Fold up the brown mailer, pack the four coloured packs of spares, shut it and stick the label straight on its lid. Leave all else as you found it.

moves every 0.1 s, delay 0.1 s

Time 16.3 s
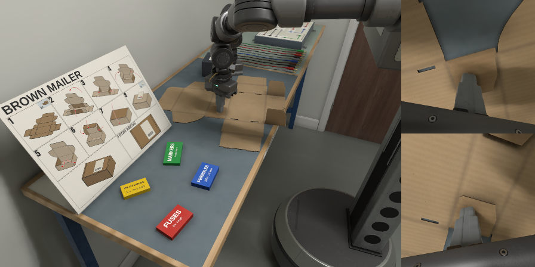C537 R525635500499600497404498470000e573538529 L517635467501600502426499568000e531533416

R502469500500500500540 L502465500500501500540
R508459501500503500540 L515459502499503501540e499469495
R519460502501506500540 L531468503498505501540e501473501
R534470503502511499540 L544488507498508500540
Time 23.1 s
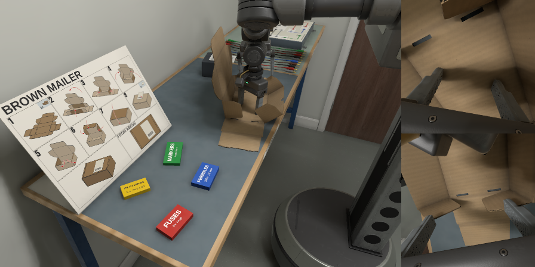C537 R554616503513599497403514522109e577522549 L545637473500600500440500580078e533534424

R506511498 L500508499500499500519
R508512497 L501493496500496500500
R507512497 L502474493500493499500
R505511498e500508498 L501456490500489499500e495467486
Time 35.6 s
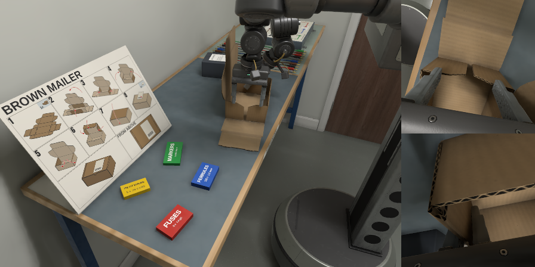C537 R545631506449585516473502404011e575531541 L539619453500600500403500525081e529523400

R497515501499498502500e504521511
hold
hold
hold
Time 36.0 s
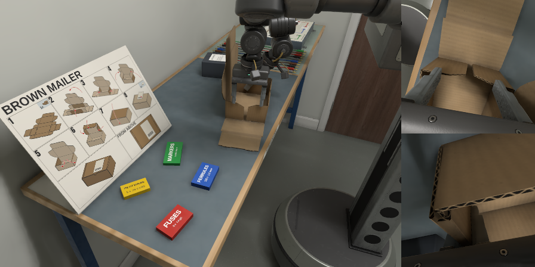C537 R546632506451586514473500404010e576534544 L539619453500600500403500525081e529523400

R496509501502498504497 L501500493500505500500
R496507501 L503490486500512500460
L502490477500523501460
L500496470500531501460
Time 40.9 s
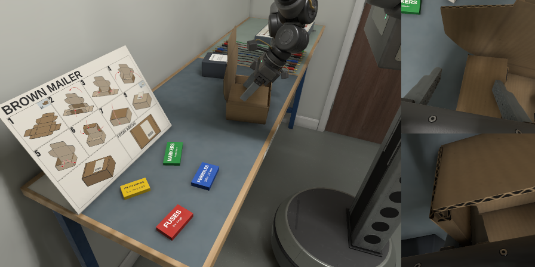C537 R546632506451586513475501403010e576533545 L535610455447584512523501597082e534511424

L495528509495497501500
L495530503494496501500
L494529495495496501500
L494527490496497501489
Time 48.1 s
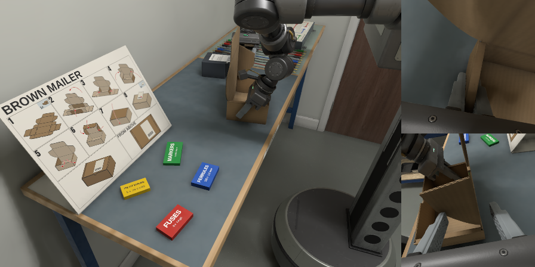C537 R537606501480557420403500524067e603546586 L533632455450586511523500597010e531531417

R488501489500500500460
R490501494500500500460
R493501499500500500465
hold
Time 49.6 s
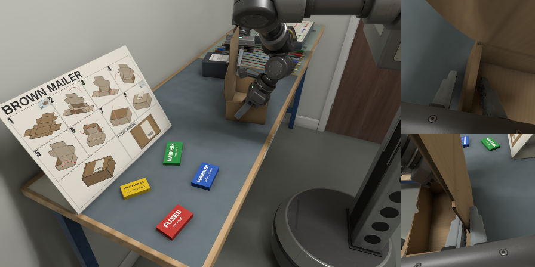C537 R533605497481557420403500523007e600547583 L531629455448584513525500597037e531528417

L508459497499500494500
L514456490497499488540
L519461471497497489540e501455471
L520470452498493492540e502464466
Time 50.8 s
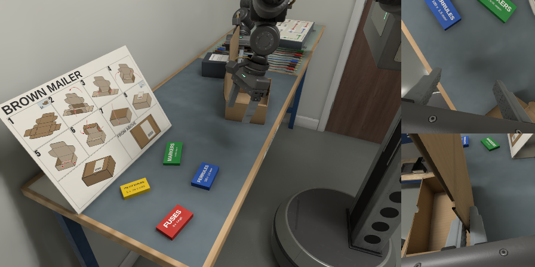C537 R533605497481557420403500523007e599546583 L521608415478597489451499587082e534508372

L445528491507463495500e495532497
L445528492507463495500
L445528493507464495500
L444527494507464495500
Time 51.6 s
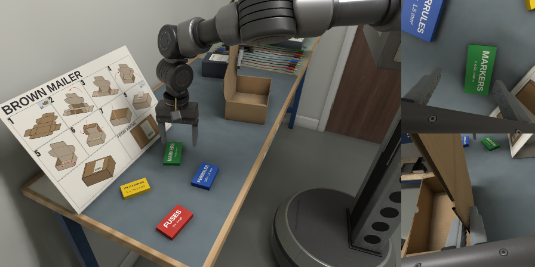C537 R533605497481557420403500523007e599546583 L479628409501600499400501508082e529533386

hold
hold
hold
hold
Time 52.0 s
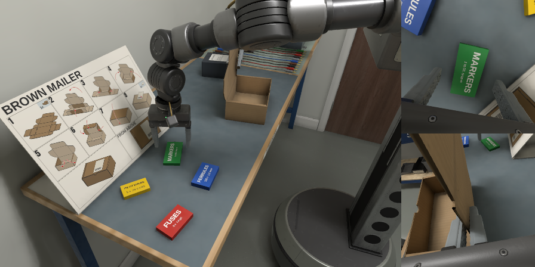C537 R533605497481557420403500523007e599546583 L478628409500600500400500505082e529533386

hold
L499500501
hold
hold
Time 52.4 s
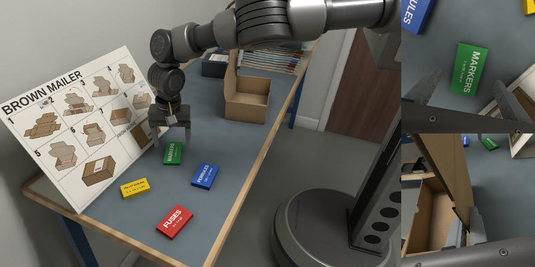C537 R533605497481557420403500523007e599546583 L478629409500600500400500505082e529533386

hold
L500509500500499500486
L500517501
L500522502
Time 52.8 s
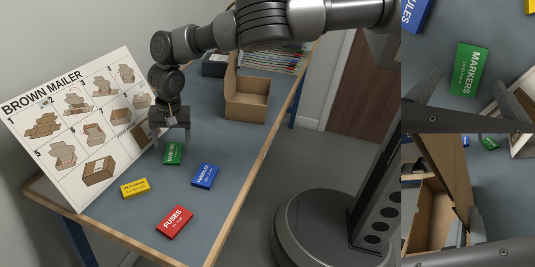C537 R533605497481557420403500523007e599546583 L478632409500600500400500504074e529536387

L499520502
L500513500500499500500
L500505500
L500500501500500500500
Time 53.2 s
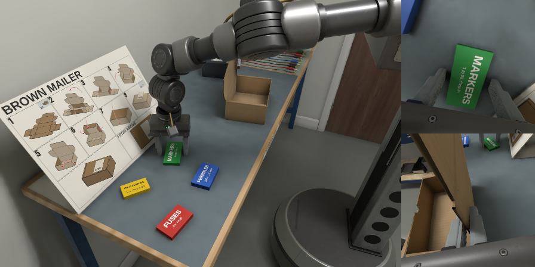C537 R533605497481557420403500523007e599546583 L477637410500600500400500503068e529540390

L500500500500500500479
L500500500
hold
hold
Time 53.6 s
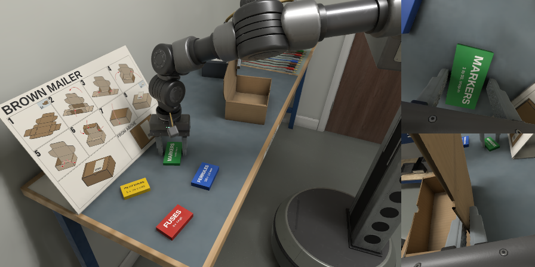C537 R533605497481557420403500523007e599546583 L477637410500600500400500503050e529540390

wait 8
L500499500
hold
hold
L501500500
hold
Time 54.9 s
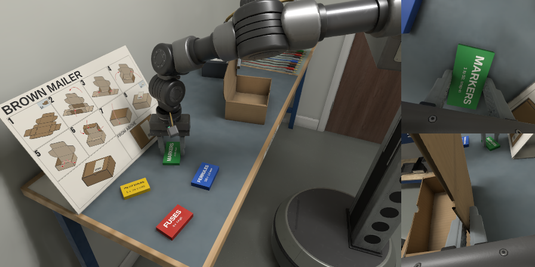C537 R533605497481557420403500523007e599546583 L477637410500600500400500503049e529540390

L500500500
L502485500
L507460501500501500500
L519443502500502500500e502453466
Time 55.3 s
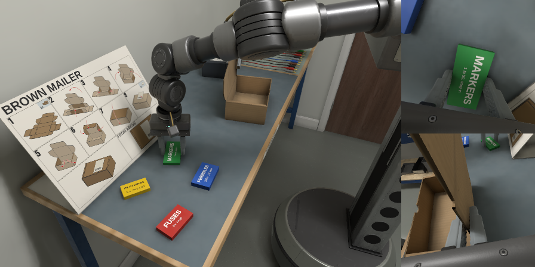C537 R533605497481557420403500523007e599546583 L478633410500600500400500503049e529535386

L536444503500503500500
L551457505500504499500
L561471506500505499500
L567480507500505499500e512486467
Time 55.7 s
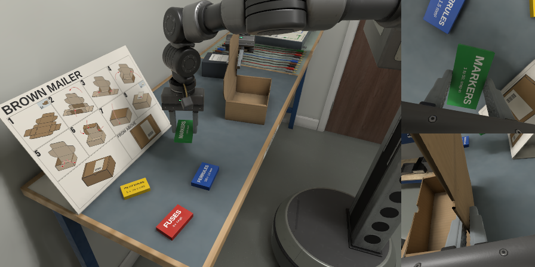C537 R533605497481557420403500523007e599546583 L493613411500600500400500508049e533520369

L570483508500506499500e511483475
L568485514500506499500e507480489
L565488523500506499500e501483505
L559492536500506499500e493490524
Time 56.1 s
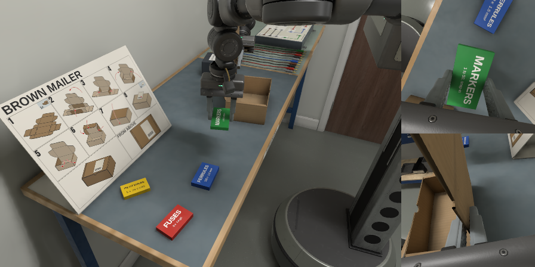C537 R533605497481557420403500523007e600546583 L520607415499600500401499516049e536513363

L551497548500506499500e487496542
L541502558500505498500e485499560
L530506564500503499500e487502569
L521508568500502499500e491505573
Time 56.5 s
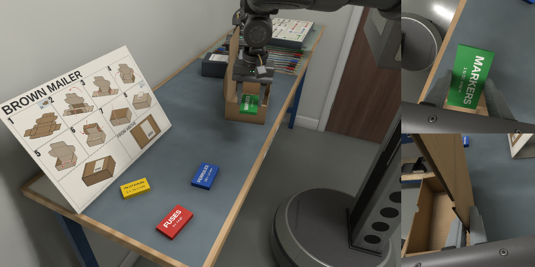C537 R533605497481557420403500523007e599546583 L539606435500600500403500523049e531512384

L516510570e496508574
L512510570500501499500
L511511569500501500500
L510518562
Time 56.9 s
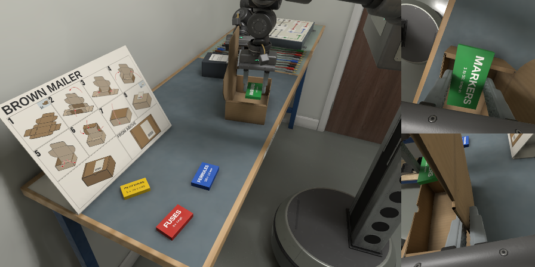C537 R533605497481557420403500523007e599546583 L545610462501600499403501524049e531516413

L508529549501501500500
L504541531
L501548514
L499547502
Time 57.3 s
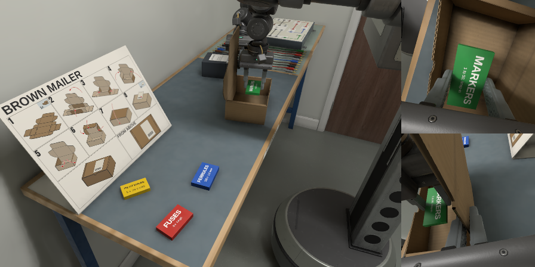C537 R533605497481557420403500523007e599546583 L548622480501600499403501525049e534528428

L499539498
L499526498500500501513
L500513500
hold
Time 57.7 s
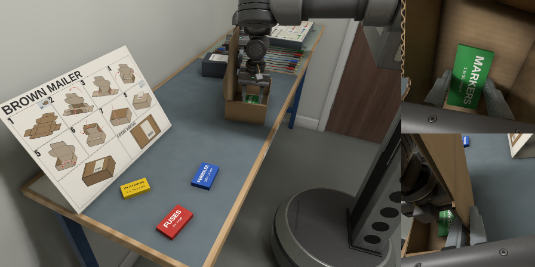C537 R533605497481557420403500523007e599546583 L548636480500600499403501525059e535537429

hold
hold
hold
hold
L500478500
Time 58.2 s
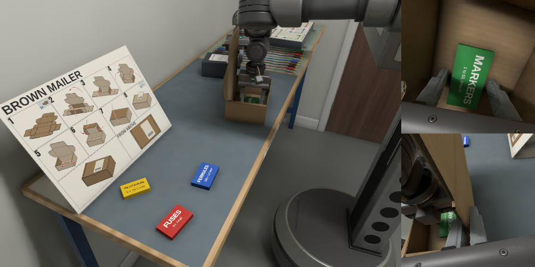C537 R533605497481557420403500523007e599546583 L548636480500600499403500525062e535537429

L500457499
L499444495
L498447487500500500522e495456482
L493459467e493462467
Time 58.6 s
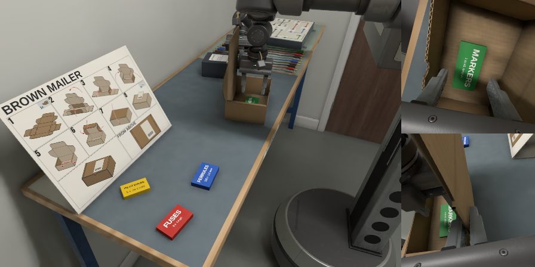C537 R533605497481557420403500523007e599546583 L548617478500600500403500525062e533523425

L490473448e490473448
L487483434500501499500e490484433
L487487431e494488429
L486490430e500489429
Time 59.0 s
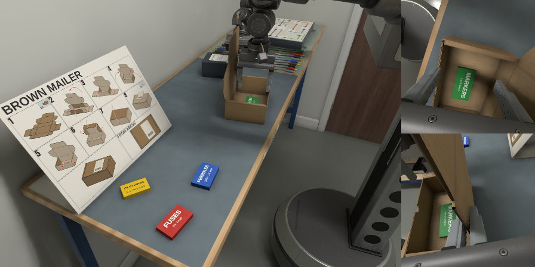C537 R533605498481557420403500523007e600546583 L543609455500600500403500526084e530515401

L484493432
L478502435499501500500
L471511440499502500500
L465520443499503499500
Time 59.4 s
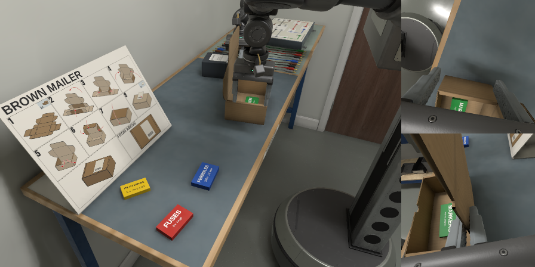C537 R533605497481557420403500523007e600546583 L534609429500600500404500528084e532515374

L461524445500503500500e513514454
L460525446500503500500e513513461
L461525446500503501500e513513466
L461525446499503500500e511515473
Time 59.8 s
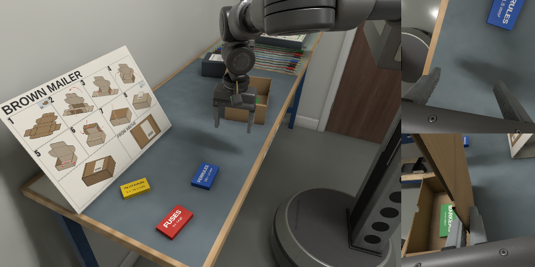C537 R533605497481557420403500523007e600546583 L519618407501600500405501532084e537520357

L461525447500503501500e509513481
L463523450500503501500
L468518457500503501500
L480511473
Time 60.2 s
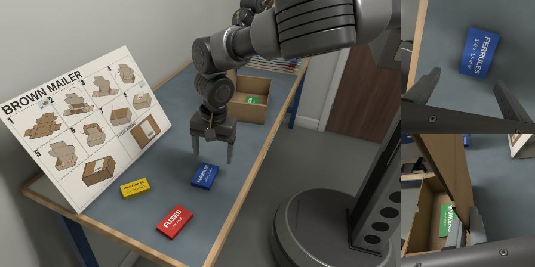C537 R533605497481557420403500523007e600546583 L504628387501600500407501535084e540525350

L491504490
hold
hold
hold
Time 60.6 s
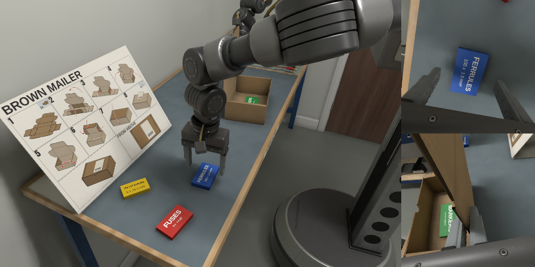C537 R533605497481557420403500523007e599546583 L502629384500600500407500536084e540526350

hold
L500508501500500500486
L500516502
L500521502
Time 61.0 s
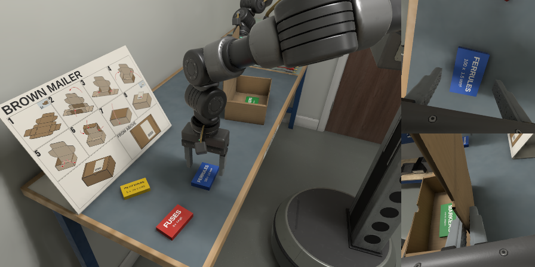C537 R533605497481557420403500523007e599546583 L502632385500600500407500536070e540528351

L499519501
L499513500
hold
hold
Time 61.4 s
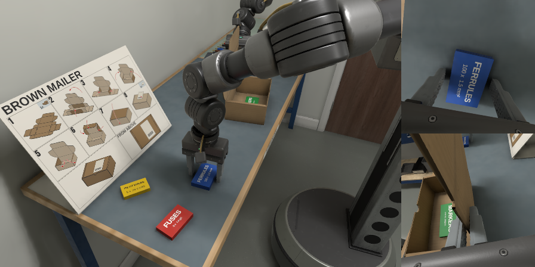C537 R533605497481557420403500523007e600546583 L502637385500600500407500536070e539531352

L500499500500500500479
hold
L500500500
hold
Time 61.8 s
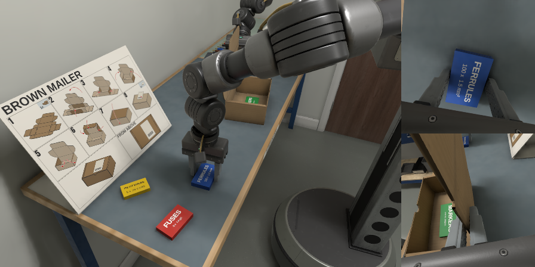C537 R533605497481557420403500523007e599546583 L502637385500600500407500536052e539531352

hold
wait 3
L503473504
L508448510500499500500e506468490
L516440524500498500500
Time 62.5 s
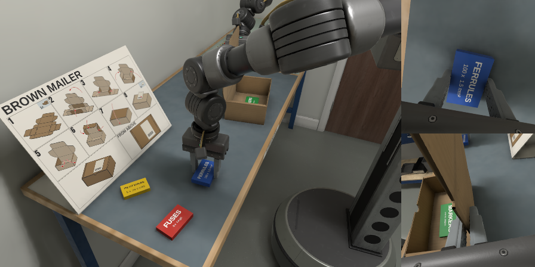C537 R533605497481557420403500523007e600546583 L503627387500600500407500536051e540525350

L527451536499498500500
L534467548499498500500
L539479554500497499500
L542486557500497499500e486491531
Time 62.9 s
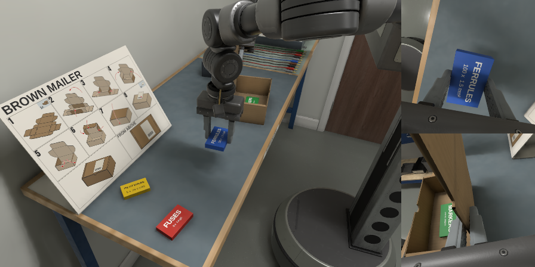C537 R533605497481557420403500523007e600546583 L515613403500600500405500532051e539518354

L543487557500497499500e485488537
L543487557500497499500e484490544
L542487558500497499500e485491550
L537492561501497500500e486494557
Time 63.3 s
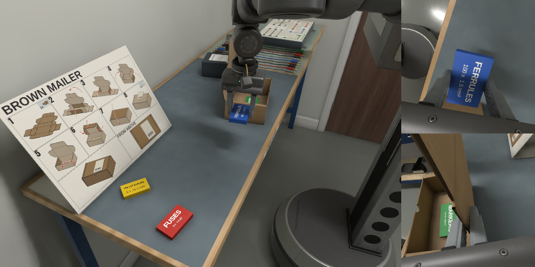C537 R533605497481557420403500523007e599546583 L532607426500600499404500528051e533513371

L530498563e489497565
L522503567500499499500
L517508569500499499500
L514510570
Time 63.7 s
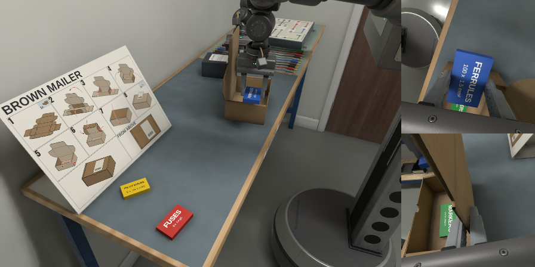C537 R533605497481557420403500523007e599546583 L542608452500600499403500526051e530514399

L513512568
L511519562e510514563
L509528550
L505539530
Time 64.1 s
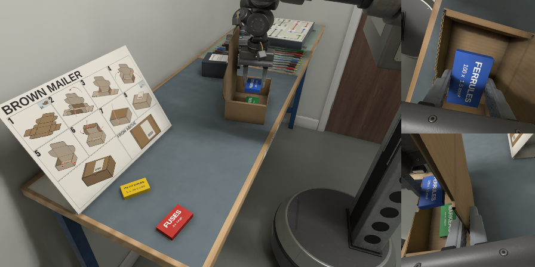C537 R533605497481557420403500523007e599546583 L547615477501600499403501526051e533520424

L502546512
L499544501
L499534498501500501513
L499519499
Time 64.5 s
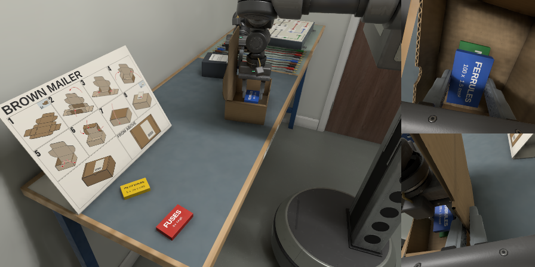C537 R533605497481557420403500523007e600546583 L548632480500600500403501526054e535533429

hold
hold
hold
hold
L500479500
